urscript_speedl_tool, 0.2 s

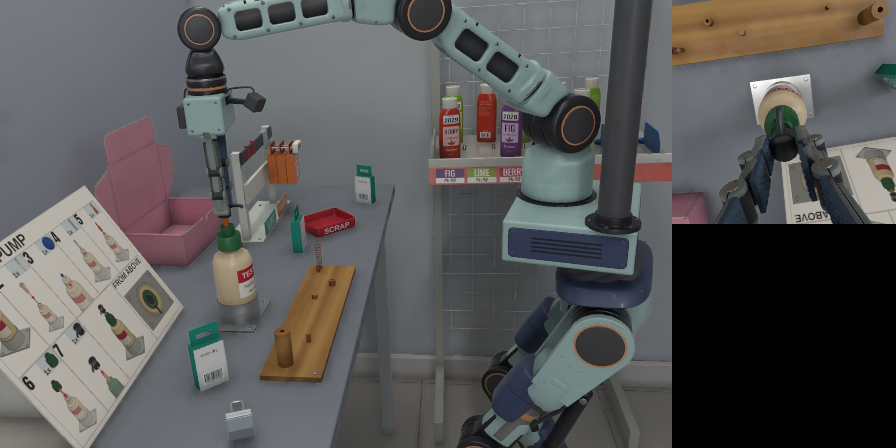R -218 347 1027, -1 100 0, -3 0 -100, 23. Base. Camera 574, -3 37 93, 100 7 0

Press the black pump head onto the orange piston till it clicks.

speedl(in_tool([0.000, 0.000, 0.000, 0.00, 0.01, -0.47]), a=5)
rq_move(231)
set_base([0.000, 0.000, 0.00])
